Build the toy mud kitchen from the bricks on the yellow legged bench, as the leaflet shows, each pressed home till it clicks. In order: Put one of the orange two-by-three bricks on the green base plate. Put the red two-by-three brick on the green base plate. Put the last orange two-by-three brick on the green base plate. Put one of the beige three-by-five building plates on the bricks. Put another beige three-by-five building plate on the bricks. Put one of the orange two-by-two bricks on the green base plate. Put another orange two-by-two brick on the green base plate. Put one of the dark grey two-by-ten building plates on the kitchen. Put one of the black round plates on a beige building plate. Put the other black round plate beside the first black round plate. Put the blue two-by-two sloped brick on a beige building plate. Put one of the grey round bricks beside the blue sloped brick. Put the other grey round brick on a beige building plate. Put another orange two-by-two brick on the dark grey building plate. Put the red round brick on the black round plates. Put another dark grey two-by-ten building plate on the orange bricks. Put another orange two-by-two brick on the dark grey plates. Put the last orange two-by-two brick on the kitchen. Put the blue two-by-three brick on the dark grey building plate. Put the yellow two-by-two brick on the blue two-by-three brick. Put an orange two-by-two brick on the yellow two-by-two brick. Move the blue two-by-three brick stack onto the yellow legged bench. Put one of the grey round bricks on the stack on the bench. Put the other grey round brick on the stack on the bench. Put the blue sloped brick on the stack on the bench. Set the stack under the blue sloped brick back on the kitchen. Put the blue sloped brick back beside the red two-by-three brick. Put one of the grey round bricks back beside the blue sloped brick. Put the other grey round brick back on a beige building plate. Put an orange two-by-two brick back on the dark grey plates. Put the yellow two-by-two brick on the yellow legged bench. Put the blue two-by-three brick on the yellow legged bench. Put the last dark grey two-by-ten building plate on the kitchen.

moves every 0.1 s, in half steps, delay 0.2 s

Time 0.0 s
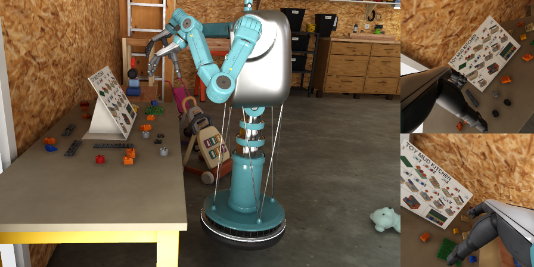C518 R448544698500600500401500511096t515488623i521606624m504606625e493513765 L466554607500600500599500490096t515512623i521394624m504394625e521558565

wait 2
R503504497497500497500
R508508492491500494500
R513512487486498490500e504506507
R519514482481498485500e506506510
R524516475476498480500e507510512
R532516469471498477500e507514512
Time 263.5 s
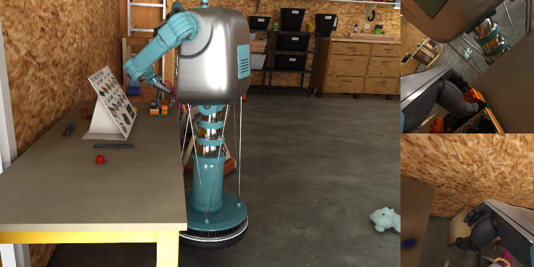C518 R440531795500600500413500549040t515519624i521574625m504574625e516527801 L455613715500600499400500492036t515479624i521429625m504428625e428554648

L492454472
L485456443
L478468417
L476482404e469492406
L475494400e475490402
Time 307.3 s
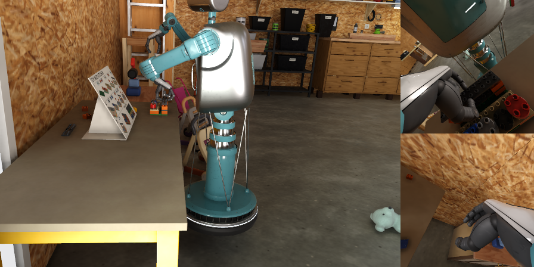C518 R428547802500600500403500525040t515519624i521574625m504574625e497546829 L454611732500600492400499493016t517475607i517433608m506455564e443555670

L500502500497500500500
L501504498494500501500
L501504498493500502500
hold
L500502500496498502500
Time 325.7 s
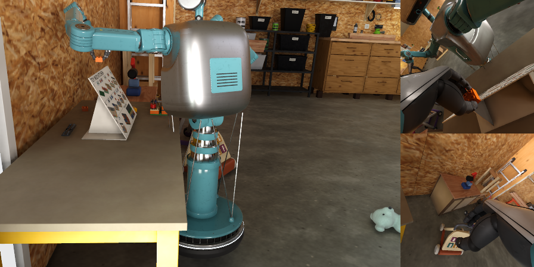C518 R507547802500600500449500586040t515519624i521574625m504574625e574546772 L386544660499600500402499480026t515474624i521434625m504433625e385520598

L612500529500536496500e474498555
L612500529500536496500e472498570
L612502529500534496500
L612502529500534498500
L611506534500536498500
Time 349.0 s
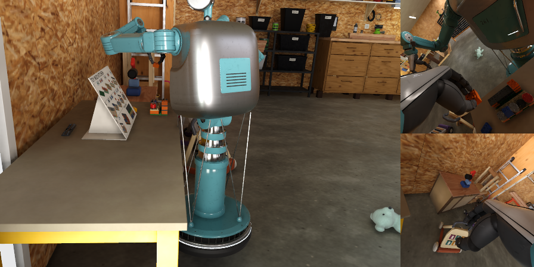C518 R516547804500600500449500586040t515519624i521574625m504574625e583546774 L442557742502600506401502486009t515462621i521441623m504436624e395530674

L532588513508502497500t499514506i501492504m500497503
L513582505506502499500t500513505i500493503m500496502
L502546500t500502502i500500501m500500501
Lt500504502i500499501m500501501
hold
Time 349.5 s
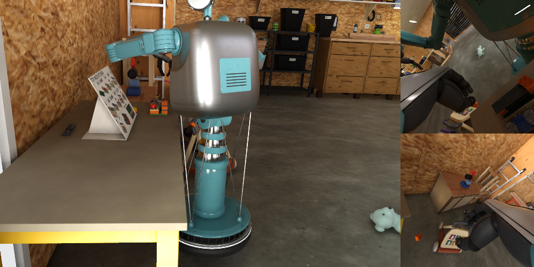C518 R516547804500600500449500586040t515519624i521574625m504574625e584546774 L452575746503599512401504488012t515465623i521439625m504437625e399539677

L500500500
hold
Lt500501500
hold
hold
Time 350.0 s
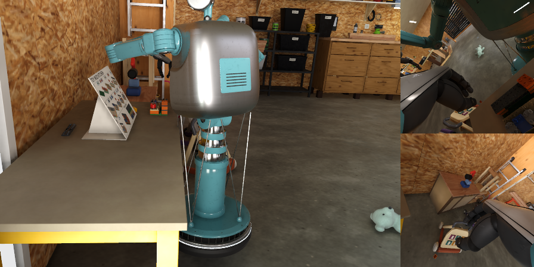C518 R516547804500600500449500586040t515519624i521574625m504574625e584546774 L452576746503599512401504488014t515467625i521439626m504438626e399540677

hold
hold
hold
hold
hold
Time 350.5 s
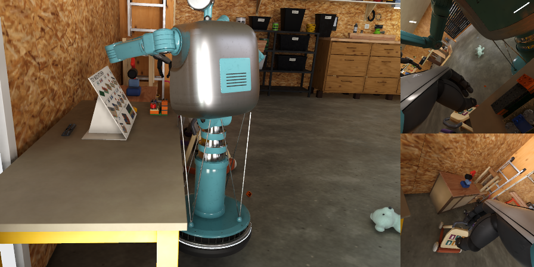C518 R516547804500600500449500586040t515519624i521574625m504574625e584546774 L452576746503599512401504488014t515468625i521439626m504438626e399540677

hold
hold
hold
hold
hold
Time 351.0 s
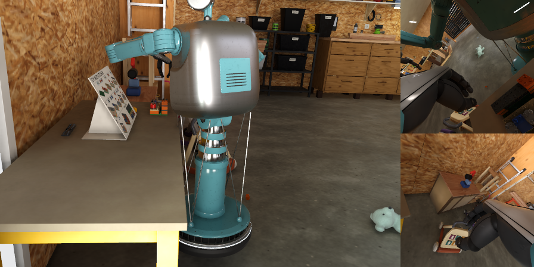C518 R516547804500600500449500586040t515519624i521574625m504574625e584546774 L452576746503599512401504488014t515468625i521439626m504438626e399540677

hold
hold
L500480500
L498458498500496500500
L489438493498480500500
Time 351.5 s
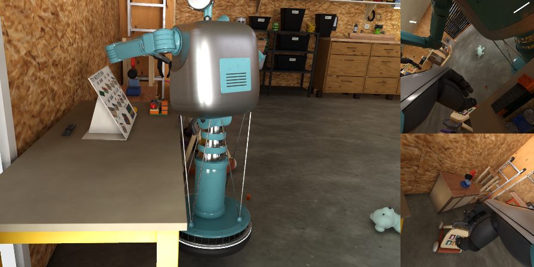C518 R516547804500600500449500586040t515519624i521574625m504574625e584546774 L452576746503599512401504488014t515468625i521439626m504438626e399540677

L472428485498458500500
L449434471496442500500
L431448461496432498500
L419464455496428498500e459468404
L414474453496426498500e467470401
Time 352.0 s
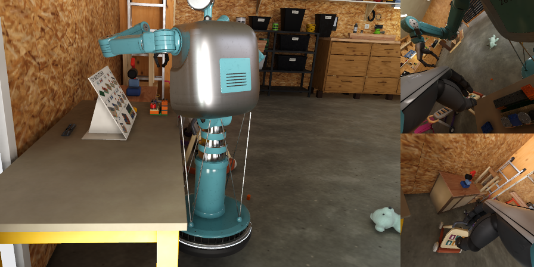C518 R516547804500600500449500586040t515519624i521574625m504574625e584546774 L444559742499599510410503456014t515468625i521439626m504438626e393532670

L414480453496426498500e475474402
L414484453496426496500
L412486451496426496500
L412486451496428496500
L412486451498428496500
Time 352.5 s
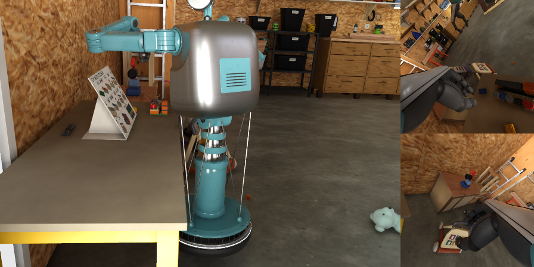C518 R516547804500600500449500586040t515519624i521574625m504574625e584546774 L422553729496600505458503410014t515468625i521439626m504438626e385526644

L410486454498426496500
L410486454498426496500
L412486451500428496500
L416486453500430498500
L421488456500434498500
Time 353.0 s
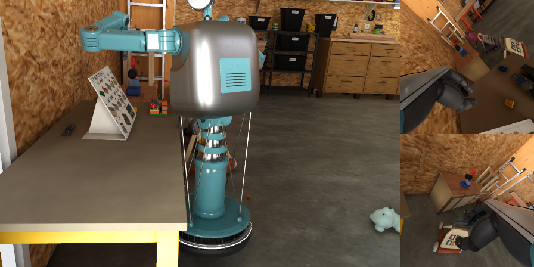C518 R516547804500600500449500586040t515519624i521574625m504574625e584546774 L398550716498600501523501403014t515468625i521439626m504438626e386523626

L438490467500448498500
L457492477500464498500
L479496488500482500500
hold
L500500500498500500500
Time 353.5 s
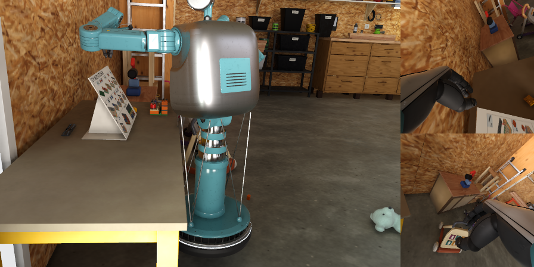C518 R516547804500600500449500586040t515519624i521574625m504574625e584546774 L382547707500600501565500424014t515468625i521439626m504438626e387521619

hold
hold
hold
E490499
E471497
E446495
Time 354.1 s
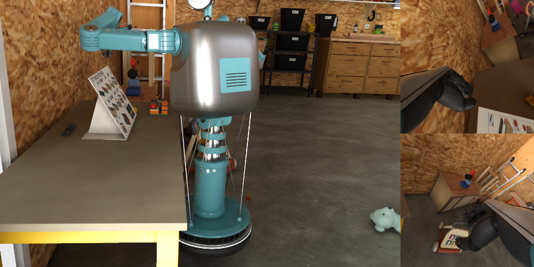C518 R516547804500600500449500586040t515519624i521574625m504574625e584546774 L382547707500600500566500425014t515468625i521439626m504438626e387521619

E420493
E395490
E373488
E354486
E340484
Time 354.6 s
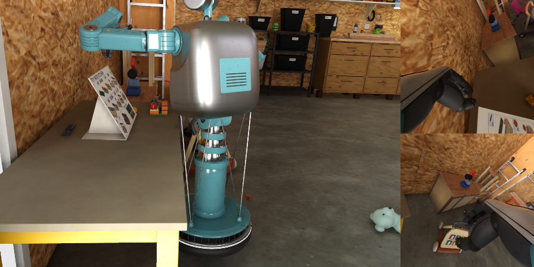C518 R516547804500600500449500586040t515519624i521574625m504574625e584546774 L382547707500600500566500424014t515468625i521439626m504438626e387521619

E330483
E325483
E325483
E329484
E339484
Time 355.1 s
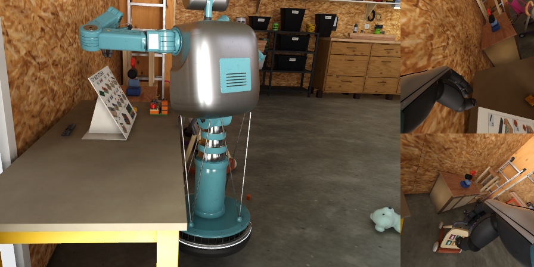C518 R516547804500600500449500586040t515519624i521574625m504574625e584546774 L382547707500600500565500424014t515468625i521439626m504438626e387521619

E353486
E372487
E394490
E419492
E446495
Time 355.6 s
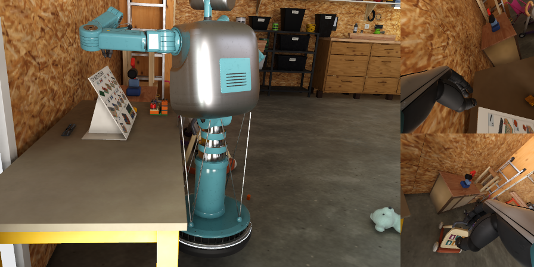C518 R516547804500600500449500586040t515519624i521574625m504574625e584546774 L382547707500600500565500424014t515468625i521439626m504438626e387521619

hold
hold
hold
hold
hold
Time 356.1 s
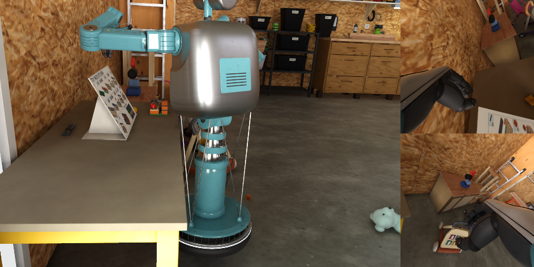C518 R516547804500600500449500586040t515519624i521574625m504574625e584546774 L382547707500600500565500424014t515468625i521439626m504438626e387521619

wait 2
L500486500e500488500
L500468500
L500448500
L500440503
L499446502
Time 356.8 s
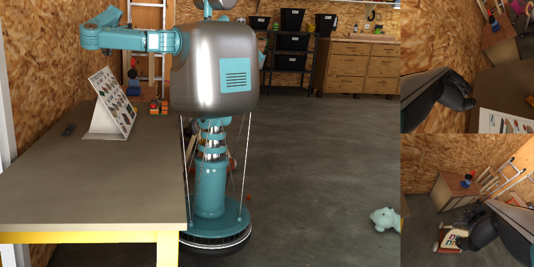C518 R516547804500600500449500586040t515519624i521574625m504574625e584546774 L382544707500600500566500424014t515468625i521439626m504438626e387519620

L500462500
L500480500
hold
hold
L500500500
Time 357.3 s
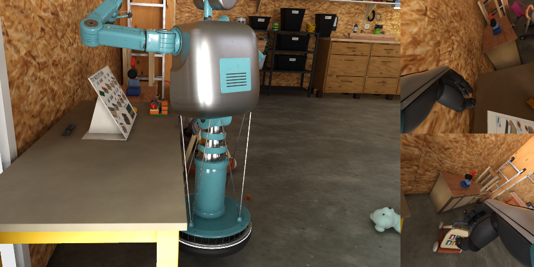C518 R516547804500600500449500586040t515519624i521574625m504574625e584546774 L382532707500600500565500424014t515468625i521439626m504438626e386516624

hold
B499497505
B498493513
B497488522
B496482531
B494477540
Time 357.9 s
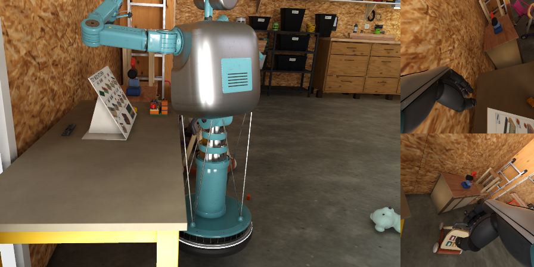C518 R514547804500600500447500585040t515519624i521574625m504574625e583546776 L382532704500600500567500426014t515468625i521439626m504438626e388516622

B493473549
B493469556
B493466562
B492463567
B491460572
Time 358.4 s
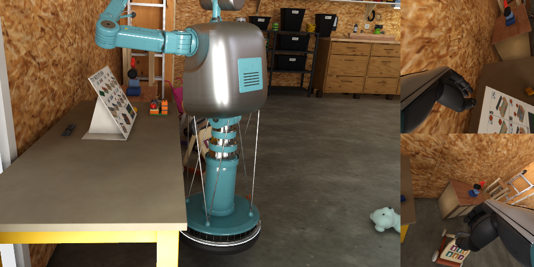C518 R501547806500600500433500574040t515519624i521574625m504574625e574546789 L389532684500600500579500439014t515468625i521439626m504438626e407516606

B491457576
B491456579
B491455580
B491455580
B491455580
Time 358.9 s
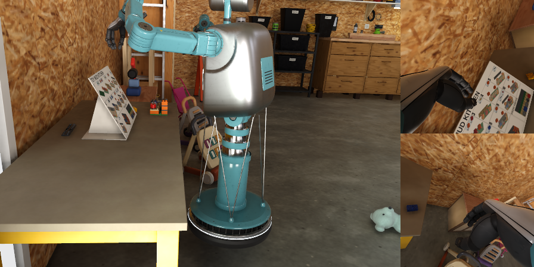C518 R479547805500600500414500552040t515519624i521574625m504574625e555546809 L406532657500600500593500464014t515468625i521439626m504438626e445516587

B491456578
B491458576
B491460572
B492463567
L500500500 B493466561
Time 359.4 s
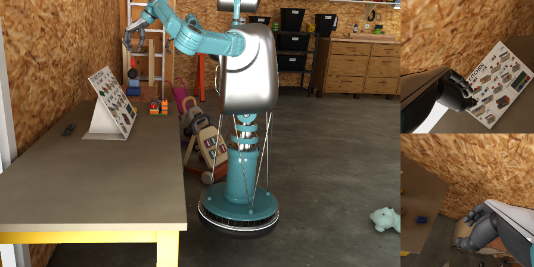C518 R458547798500600500403500524040t515519624i521574625m504574625e529546824 L432532634500600500600500493014t515468625i521439626m504438626e490516579

B493470554
B494474547
B495479539
B496483530
B497488521
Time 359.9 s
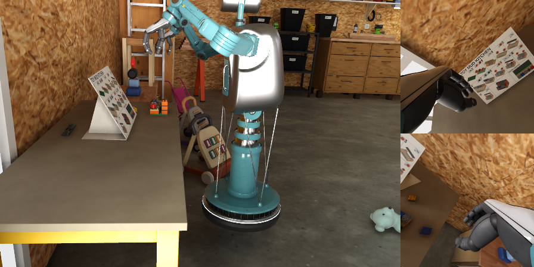C518 R445547788500600500400500504040t515519624i521574625m504574625e508546829 L454532623500600500599500514014t515468625i521439626m504438626e524516582

B498493512
hold
hold
hold
hold
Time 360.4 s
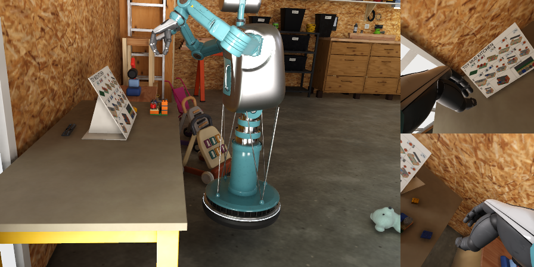C518 R442547786500600500400500498040t515519624i521574625m504574625e501546830 L460532621500600500598500520014t515468625i521439626m504438626e534516584

hold
R497520495500496500500e512500510
R494544491500492500500t500497500i500503500m500503500e523500518
R490570486500488500500t500496500i500504500m500504500e530514516
R487588481500484500500
R485602479500482500500
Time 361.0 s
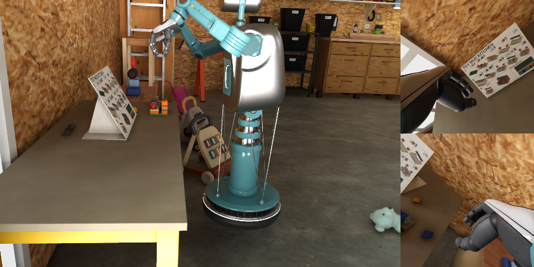C518 R441552785500600500400500495041t515519624i521575625m504575625e503546832 L459532621500600500598500520014t515468625i521439626m504438626e534516584

R484606477498482500500
R484606477498482500500
R484606479500482502500
R486608477500480502500
R485606479500480500500
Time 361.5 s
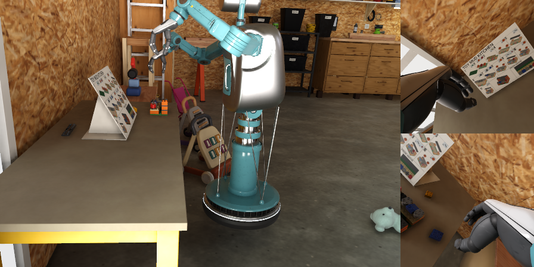C518 R437578779501600500402501480048t515515624i521578625m504578625e510555832 L459532621500600500598500520014t515468625i521439626m504438626e534516584

R487604481500482500500
R490598486500484502500
R494576491500488502500
R497552495
R500528498500498500500
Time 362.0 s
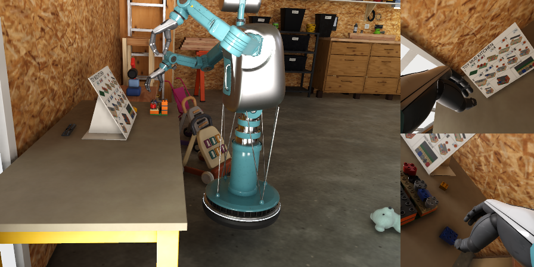C518 R434605774500600500407500463048t515515624i521578625m504578625e513565827 L459532621500600500598500520014t515468625i521439626m504438626e534516584

hold
hold
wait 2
R498510500
R498522500
R500532498
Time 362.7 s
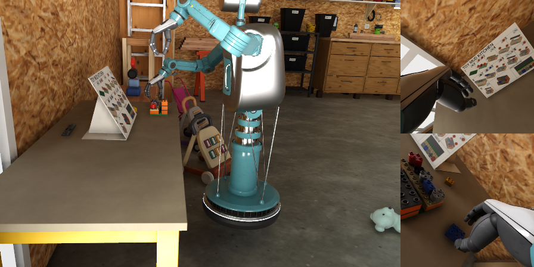C518 R433612774500600500408500461048t515515624i521578625m504578625e514567826 L459532621500600500598500520014t515468625i521439626m504438626e534516584

R500534498t501503500i500497500m500497500
R500530500t501509500i500492500m500492500
R500520500t500512500i500488500m500488500
R500510500t500511500i500488500m500488500
Rt500509500i500494500m500495500
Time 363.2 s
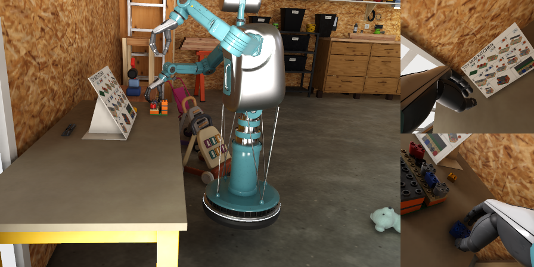C518 R433620773500600500408500461042t515518624i521575625m504575625e515570824 L459532621500600500598500520014t515468625i521439626m504438626e534516584

Rt500502499i500497499m500499499
R502502500t501511497i500493497m500497498
Rt502520494i500487496m500494497
R500500500t502522493i500486495m500493497
R500488500t502522493i499485495m500492497
